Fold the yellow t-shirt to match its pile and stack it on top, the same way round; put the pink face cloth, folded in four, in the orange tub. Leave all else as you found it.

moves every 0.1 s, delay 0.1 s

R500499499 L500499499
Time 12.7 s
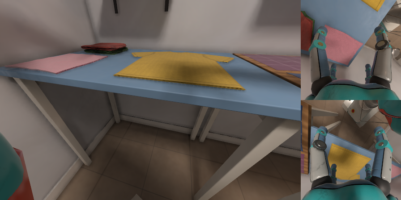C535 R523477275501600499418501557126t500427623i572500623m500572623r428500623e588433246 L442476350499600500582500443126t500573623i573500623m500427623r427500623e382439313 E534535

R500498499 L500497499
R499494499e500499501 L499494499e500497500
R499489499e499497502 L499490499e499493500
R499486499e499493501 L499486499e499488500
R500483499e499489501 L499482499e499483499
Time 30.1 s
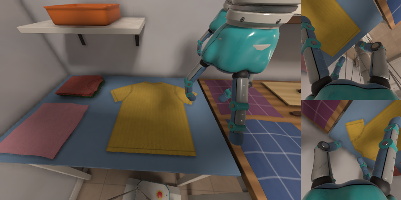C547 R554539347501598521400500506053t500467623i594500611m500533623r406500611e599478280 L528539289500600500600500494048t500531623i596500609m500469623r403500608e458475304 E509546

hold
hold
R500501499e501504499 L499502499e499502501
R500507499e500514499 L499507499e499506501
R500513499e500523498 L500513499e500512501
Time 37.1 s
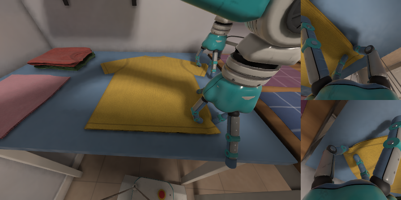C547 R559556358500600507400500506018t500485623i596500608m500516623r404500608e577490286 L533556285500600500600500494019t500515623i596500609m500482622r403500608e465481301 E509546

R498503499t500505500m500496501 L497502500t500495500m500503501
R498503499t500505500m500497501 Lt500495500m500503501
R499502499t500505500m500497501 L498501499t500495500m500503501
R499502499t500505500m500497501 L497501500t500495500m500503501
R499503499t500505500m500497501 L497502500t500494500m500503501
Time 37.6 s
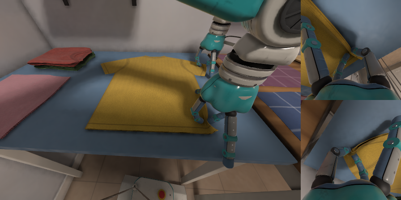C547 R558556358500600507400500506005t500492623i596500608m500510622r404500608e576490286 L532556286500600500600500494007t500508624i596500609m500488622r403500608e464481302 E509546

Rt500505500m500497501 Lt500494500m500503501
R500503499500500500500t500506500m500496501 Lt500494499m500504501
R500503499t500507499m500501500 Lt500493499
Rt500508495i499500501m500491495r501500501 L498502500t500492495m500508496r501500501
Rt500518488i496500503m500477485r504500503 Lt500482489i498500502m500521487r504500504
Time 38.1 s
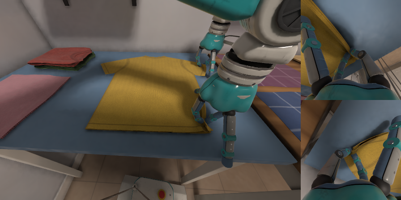C546 R558556359501600507400500506002t500495625i596500608m500510624r404500608e576490286 L532555286500600500600500494001t500504625i596500609m500490624r403500608e464481302 E509546

R499503498t500525481i495500504m500466474r505500504 L499502500t500474480i495500504m500532475r505500504
Rt500527480i495500504m500465472r505500504 Lt500472479i494500505m500533473r505500504
Ri495500504r505500504 Li494500505r505500504
Ri495500504r505500504 Li495500504r505500504
Ri494500504r506500504 Li495500504r505500504
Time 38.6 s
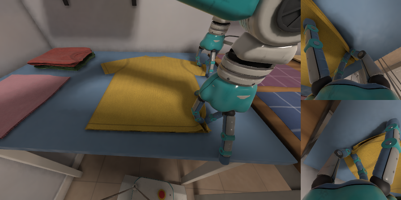C547 R557556358501600507400500506000t500495624i589500614m500508623r411500614e576490286 L532555286500600500600500494000t500504624i589500614m500491623r410500614e464481302 E509546

Ri494500504r506500504 Lr506500504
Ri494500504r506500504 Li497500502r505500504
Ri494500503r506500503
Ri494500503r506500503 Lr504500502
Ri494500503r506500503 Li499500501r502500501
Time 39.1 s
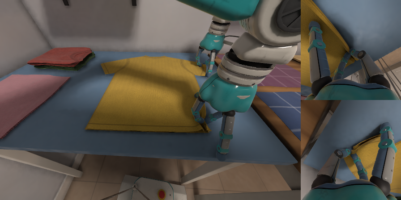C547 R557556358501600507400500506000t500495624i581500619m500508623r419500619e576490286 L532555286500600500600500494000t500504624i585500618m500491623r417500619e464481302 E509546

Ri495500502r505500502 Li498500501
Ri496500502r504500502 Li499500501r502500501
R501501499i496500502 L499501499
R500499499500500500500 L499500499i502500499
R500496499 L498498499501500500500r502500501
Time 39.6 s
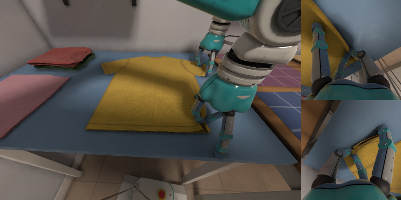C547 R557556358501600507400500506000t500495624i578500620m500507623r424500622e576490286 L532555285500600500600500494000t500504624i583500619m500491623r420500620e464481302 E509546

R499491499501500500500 L498495499502500500500r502500501
R498487499502500500500t500527479 L498493500r502500501
R496486498502500500500 L498493500501500500500r502500501
R496486499 L498493499502500500500
R496487500501500500500 L498493499
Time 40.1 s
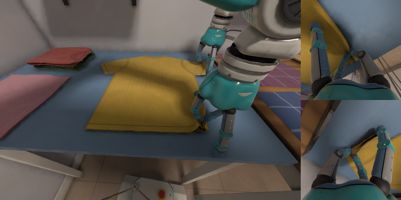C547 R556550358501600509400500506000t500494624i576500622m500507623r425500622e580489285 L530553286500600503600500494000t500504625i584500618m500491623r422500621e463479302 E509546

R495487499502500501500 L497493499502500501500r501500500
R495488499502500501500 L497494499
R495488499502500501500 L497494499501500500500r501500500
R493488500502500501500 L496494500501500499500r502500501
R492489500502500501500 L495494500501500500500
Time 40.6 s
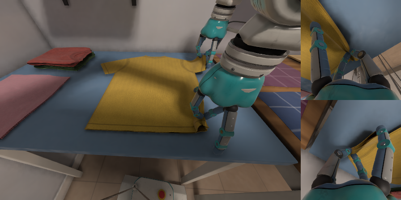C547 R553544358499599513400498506000t500494624i576500622m500507623r425500622e582488285 L529550286500600505600500494000t500504625i584500618m500491623r424500621e462476303 E509546

R492489499502500501500 L496494499501500500500
R492490499502500501500 L496495499501500500500
R493492499 L496496499501500500500
R495495499501500501500 L497497499501500500500
hold
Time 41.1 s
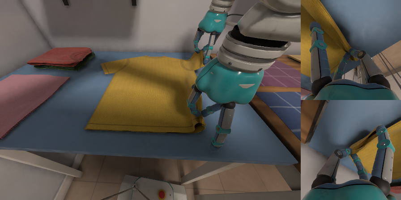C547 R549540358498599516400497506000t500494624i576500622m500507623r425500622e582487285 L527548286500600507600500494000t500504625i584500618m500491623r425500622e461475304 E509546

hold
hold
hold
hold
hold
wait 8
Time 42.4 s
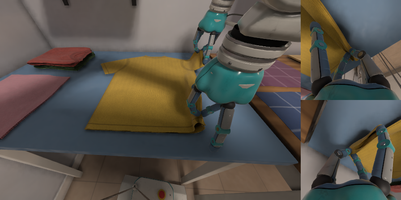C547 R549541358497599516400496506000t500494624i576500622m500507623r425500622e583487285 L527548286500600507600500494000t500504625i584500618m500491623r425500622e461475304 E509546

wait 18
R499498500
R498496500 L499498499
R496494499 L498497500
R494492499 L498496500
R493490499 L497496499501500500500
R490488500500500501500 L496496499
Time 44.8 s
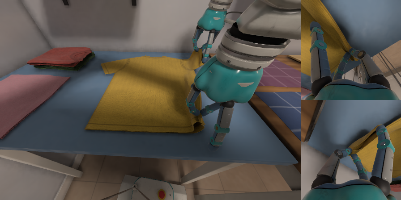C547 R547539359497599516400496506000t500494624i576500622m500507623r425500622e581486286 L526547286500600507600500494000t500504625i584500618m500491623r425500622e460474305 E509546

R488487500501500501500 L495495499
R487488500501500501500 L494495500
R487489500501500501500 L494495500
R486490500 L494496499501500500500
R485491500501500501500 L494497499
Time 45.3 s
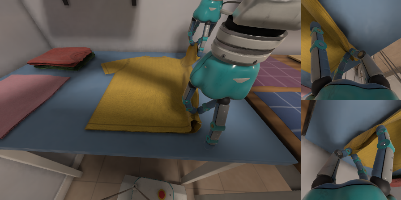C547 R541533359496598517400495506000t500494624i576500622m500507623r425500622e578483287 L523545286500600508600500494000t500504625i584500618m500491623r425500622e457472306 E509546

R485494500 L494498500
R486497500500500502500 L494498500
R485498500501500502500 L494498499
R484498500501500502500 L493499499501500500500
R484498499 L493499500
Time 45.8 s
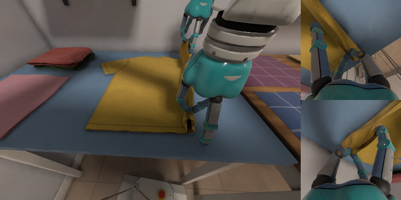C547 R533531360493598518401492506000t500494624i576500622m500507623r425500622e572482288 L520545286500600509600500494000t500504625i584500618m500491623r425500622e455472307 E509546

R483498499501500502500 L493499500
R483499500 L494500499
R483499500501500502500 L494500499501500500500
R483498500501501502500 L493499499
R483498500501500502500 L493499500
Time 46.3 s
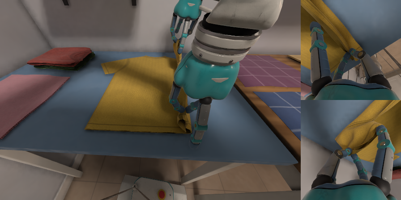C547 R524531360490598519401488506000t500494624i576500622m500507623r425500622e566482289 L516546286500599510600500494000t500504625i584500618m500491623r425500622e452471308 E509546

R483498500500500502500 L494500500
R484499500500500502500 L495501499
R484501500 L495501499
R484504500 L495501500
R484505500500500501500m500466471 L494501500
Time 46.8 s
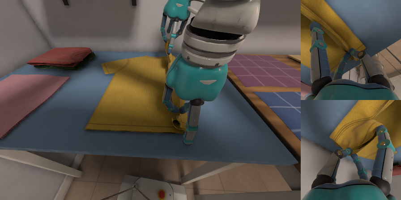C547 R514532361487597520401485506000t500494624i576500622m500508623r425500622e558481289 L513546287500599510600500494000t500504625i584500618m500491623r425500622e449472309 E509546

R485507500 L494502499
R485508500501500501500 L496502499
R486509499501500501500 L496502499
R488508500 L497502499
R490506500500500501500 L497501500
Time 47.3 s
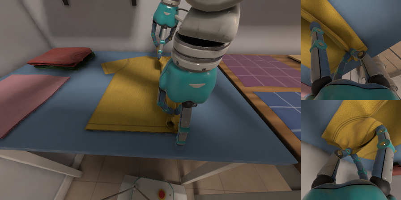C547 R506537361485597520402484506000t500494624i576500622m500508623r425500622e549481287 L511548287500599510600500494000t500504625i584500618m500491623r425500622e447473310 E509546

R492504500 L498500500
R495503499 L499500499
hold
hold
hold
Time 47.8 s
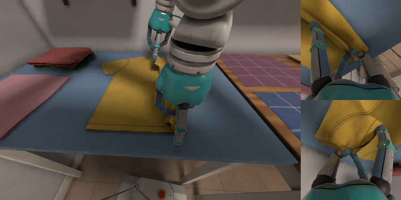C547 R503539362484597520402483506000t500494624i576500622m500508623r425500622e544481287 L510549287500599510600500494000t500504625i584500618m500491623r425500622e447473310 E509546

hold
R497500499500500501500 L498499499
R495501500 L497500500
R496500500500500501500 L496501500
L495501499
R501499499
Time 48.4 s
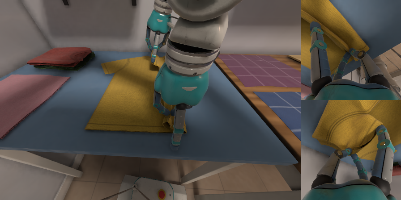C547 R502540362483597520402482506000t500494624i576500622m500508623r425500622e542480286 L509549287501599510600500494000t500504625i584500618m500491623r425500622e446473310 E509546

hold
hold
hold
R499499499501500501500 L499499500
R498500499501500503500
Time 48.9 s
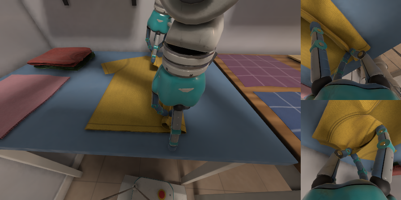C547 R502540362483596520402481506000t500494624i576500622m500508623r425500622e543480286 L508550287500599510600500494000t500504625i584500618m500491623r425500622e445473310 E509546

R497501499501500505500 L499500499
R496502499502501506500 L498500499499500500500
R495503499502501507500 L497501499
R495504499502500507500 L497501500
R494504499502500507500 L497501499
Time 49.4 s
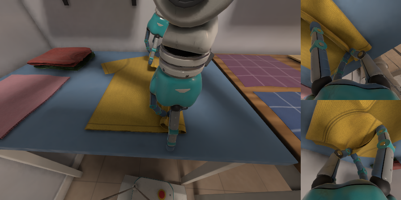C547 R499542362472593523405470506000t500495624i576500622m500508623r425500622e550486286 L507551287500600509600500494000t500504625i584500618m500491623r425500622e444474310 E509546

R494504499502500507500 L498501499
R494505499502500506500 L498501499
R494505500501500506500 L497501500499500500500
R493505500501501506500 L497501500
R492506500501501505500 L497501499
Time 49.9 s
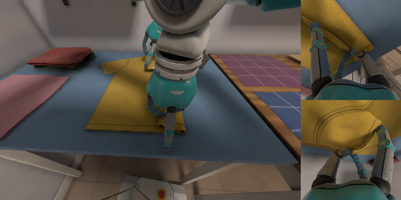C547 R496546362462589526409459506000t500495624i576500622m500508623r425500622e552491285 L506552287500600508600500494000t500504625i584500618m500491623r425500622e443475310 E509546

R492507499501500505500 L497502499
R492507499501500505500 L497502499499500500500
R493506500501500504500 L497501500
R495503500501500503500 L498500500
L499500499
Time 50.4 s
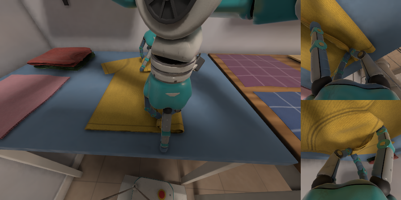C547 R492550362455585527412452506000t500495624i576500622m500508623r425500622e549493284 L504553287500600507600500494000t500504625i584500618m500491623r425500622e441475311 E509546

R499499499
hold
hold
hold
hold
hold
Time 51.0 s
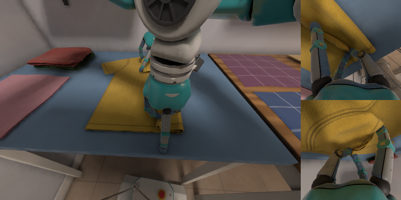C547 R492550362455585527413451505000t500495624i576500622m500508623r425500622e549493284 L504553287500600507600500494000t500504625i584500618m500491623r425500622e441476311 E509546

hold
hold
hold
hold
hold
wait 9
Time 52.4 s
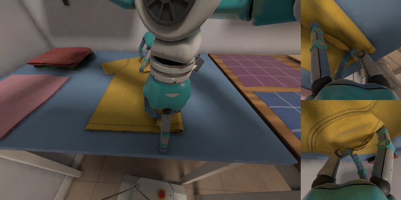C547 R492550362455585527413451505000t500495624i576500622m500508623r425500622e549493284 L504553287500600507600500494000t500504625i584500618m500491623r425500622e441476311 E509546

hold
Rt500526480 L499499499
R499498499t500518486i504500498m500475480r495500498 Lt500482486i503500498m500524482r495500497
R498498498501500501500t500497496i513500493m500497494r489500494 L498499499t500503496i507500495m500504495r488500494
R497498498t500482499i515500491m500516499r485500491 L497498500t500519499i511500491m500486500r480500487
R498498498500501501500t500482499i515500490m500520500r486500491 L497498500t500520499m500481501
R497497498500501502500t500479501i510500492m500522503r490500493 L497498499t500521500m500480503
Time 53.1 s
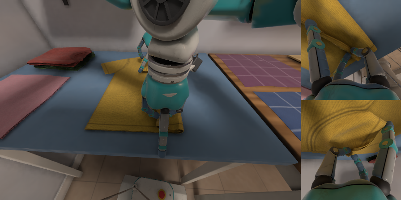C547 R491550362454584528413451505013t500486622i587500615m500512621r414500616e549494284 L503553288500600507600500494012t500513623i590500614m500488621r411500614e440475311 E509546

R498498498t500490501i507500495m500511502r493500494 L497499499t500510500i506500495m500489501r494500495
R498498498501500501500t500496501i504500497r495500496 L498499499t500504500i506500495m500496500r494500495
R498498498501500501500t500501500 L497499499i503500497r497500497
R498498499501500501500m500499500 L497498499t500499500i502500498m500501500r498500498
R498498499501500501500e503499501 L497498499500500499500
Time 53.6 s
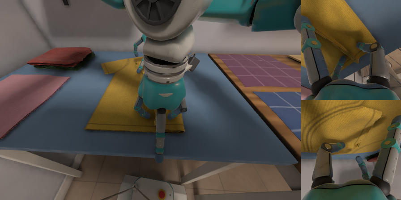C547 R489549361452583529415448505041t500473623i596500608m500527623r403500608e551496283 L502553287500600507600500494041t500527623i595500609m500473623r406500610e439475311 E509546

R497498498501500502500e504500500 L498498500
R498497498 L498499500r497500497
R497497498 L498499499
R498498498500501501500 L497499499
Lr498500498
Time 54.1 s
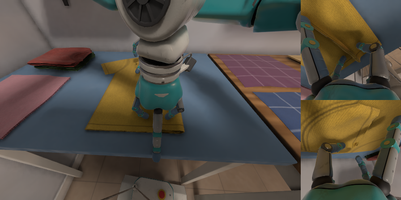C547 R488549361450581530416446505040t500473623i596500609m500527623r403500608e552496283 L500553288501600507600499494039t500526623i596500609m500474623r406500610e437475311 E509546

R500499499
L500498499
hold
Lr498500498
R500498499t500496500m500504500 Lt500503500m500496500
R500496498501500500500 L500496499
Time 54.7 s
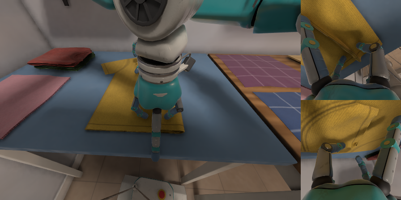C547 R488549361450581531416446506041t500473623i596500609m500527623r403500608e552496283 L500553288501600507600499494040t500527623i596500609m500473623r407500611e437475311 E509546

R500493497501500499500 L500493499t500503500r498500498
R501491497501500498500 L499490500
R501488496501500498500 L498488500
R502486493501500497500 L497485500500500501500r498500498
R504484492501501496500 L497483500
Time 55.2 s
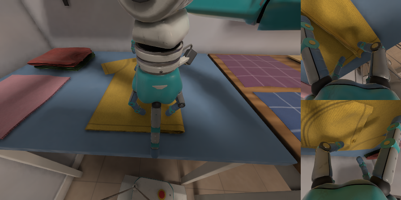C547 R489544359453582532414449505048t500469623i596500609m500530623r403500608e557497284 L500548288501600507600500494047t500530623i596500609m500470623r408500612e436472312 E509546

R505485492501501496500 L496485500r498500498
R506487491501500496500 L494487501r498500498
R510489490499499495500 L490489503501500500500
R514490490498499494500 L487490503503500500500
R518490489498499494500 L482491504503500500500
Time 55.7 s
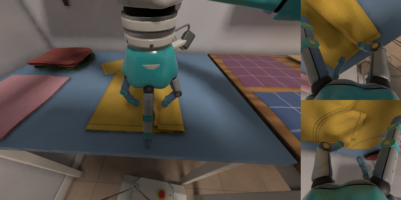C547 R494538354461586532410457505048t500469623i596500609m500530623r403500608e564495285 L495542289501600509600500494047t500530623i596500609m500470623r410500614e432467313 E509546

R523491489497499493500 L477492505502500500500r496500497
R527492488497499493500 L474492507502500500500
R528492487497499493500 L472493508503500500500
R529494486497499494500 L471494508503500500500r497500497e470489497
R528495486497499494500 L472495509502500500500r497500497
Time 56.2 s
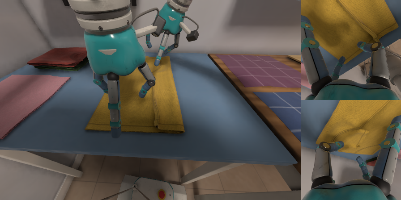C547 R508535348471592527405469505048t500469623i596500609m500530623r403500608e576494284 L481538294501599514600500494047t500530623i596500609m500470623r407500611e417462312 E509546

R525495485497499493500 L474495510502500500500r497500497
R522496484497499493500 L476496511503500500500r498500498
R517498483496500494500 L480498511504500500500
R513498483496500494500 L485498512505500500500
R511498481495499495500 L487499514507500500500r498500498
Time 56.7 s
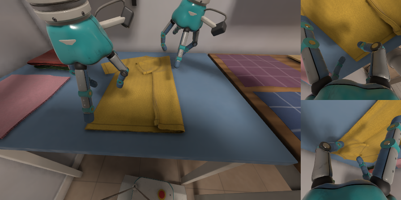C547 R519534339482596521402481506048t500469623i596500609m500530623r403500608e584493283 L469537300502598520600500494047t500530623i596500609m500470623r408500613e403459309 E509546

R511499478495499495500 L487499517508500500500r498500498
R510499476495500495500 L488498519508500500500r498500498
R508499474494500495500e509497498 L489498522508500500500
R507499473494499495500 L490499525507500500500
R506499471495499495500 L491499526507500499500r496500497e491498495
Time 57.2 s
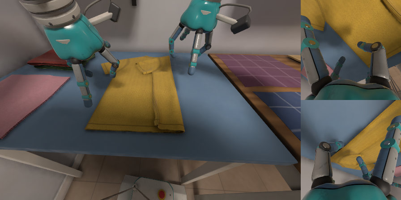C547 R525534326491599511401490506048t500469623i596500609m500530623r403500608e589492281 L463537313502594533600500493047t500530623i596500609m500470623r410500614e396458306 E509546

R505499470495500496500 L492499527508500499500e493498496
R504499471495500496500 L494498527508500500500
R502499474495499496500e504496499 L496498524506500500500r497500497
R501499478496499497500e505491501 L497499520505500500500r497500497
R500498484497500497500e503492502 L498499515504500499500r497500497
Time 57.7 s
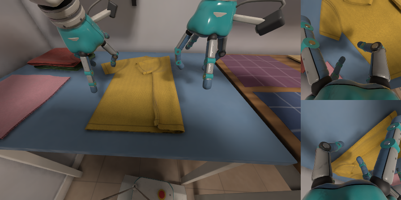C547 R527534311498600503400498506048t500469623i596500609m500530623r403500608e593492280 L460537327503589545600500493047t500530623i596500609m500470623r407500612e394458305 E509546

R500499487 L498499510503500500500r498500498
L499498505
hold
R500499499 Lr498500498
Lr498500498
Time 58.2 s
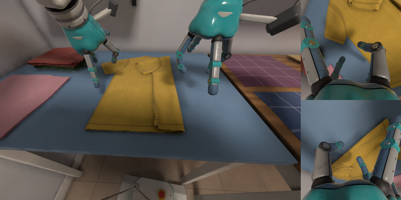C547 R527534308500600501400500506048t500469623i596500609m500530623r403500608e593491281 L460537330503588547600501493047t500530623i596500609m500470623r409500613e393458305 E509546

Lr498500498 B500500501
L500499499 B502500510
B504500527
R499498500 Lr496500497 B507501544
R498498500 L498499499 B509502555
B509504557
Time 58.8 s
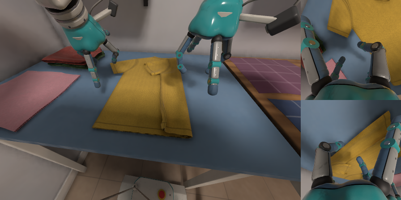C547 R526534308500600501400499506048t500469623i596500609m500530623r403500608e593491281 L460537330503588547600501493047t500530623i596500609m500470623r408500613e393458305 E509546

Lr497500497 B509506553
Lr497500497 B508508540
Lr497500497 B506510521
R501499499 Lr498500498 B502511506
R501498497500500500500 L501497498
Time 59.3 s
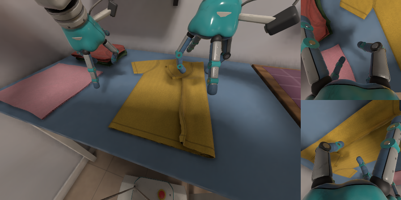C547 R526534308500600500400500506048t500469623i596500609m500530623r403500608e592491280 L460537330503588547600501493047t500530623i596500609m500470623r407500612e393458304 E509546

hold
Lr498500498
Lr498500498
Lr498500498
hold
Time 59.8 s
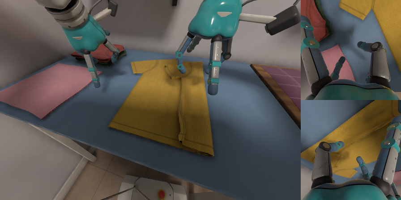C547 R527534308500600500400500506048t500469623i596500609m500530623r403500608e593491280 L460537330503588547600501493047t500530623i596500609m500470623r409500613e393458305 E509546

hold
Lr496500497
hold
R498499499 L500499500 B500500500
R493499497500501500500e497494503 L501499502500501500500r497500497
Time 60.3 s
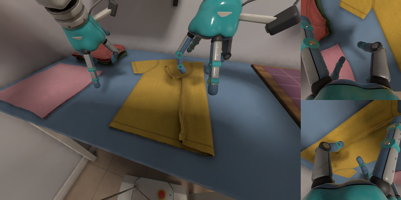C547 R526534308500600500400500506048t500469623i596500609m500530623r403500608e592491281 L460537330503588547600501493047t500530623i596500609m500470623r407500612e393458305 E509546

R487498494500503500500e493489506 L503500505500502500500r497500497
R479499493500505500500e484493508 L505501511500503500500r497500497
R472501491500506500500 L507502514499503500500r498500498
R469501489500506500500 L507501515499504500500
R469500489500506500500 L508501515500504500500
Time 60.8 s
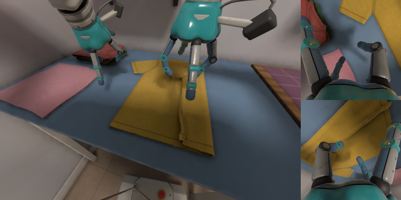C547 R514534304500600500401500515048t500469623i596500609m500530623r403500608e583489284 L463538336505589546599501488047t500530623i596500609m500470623r408500612e396458306 E509546

R470502489500507500500 L508502515500504500500r496500496
R471503489500507500500 L507502515500504500500
R471503489500507500500 L507502515499505500500
R470503489500506500500 L507502514499505500500
R471504490500505500500 L507501515500504499500
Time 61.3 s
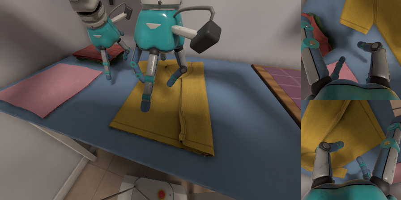C547 R500536299500600500404500526048t500469623i596500609m500530623r403500608e571491286 L467540344508589544598501481047t500530623i596500609m500470623r408500612e399460307 E509546

R472505490500504500500 L508501515500504499500
R472508489 L508502515500504500500
R472511489 L507502515500504500500
R473513490 L507502514499504500500
R475514491 L506501514499503500500
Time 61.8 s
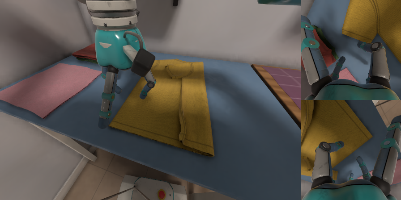C547 R483542294501600500405501531048t500469623i596500609m500530623r403500608e553494285 L472542353512590542596500472047t500530623i596500609m500470623r408500612e404462309 E509546

R481511492 L505500511500503500500e509501503
R488507494 L504500506e507499502
R494502497 L502499502
hold
R500499499
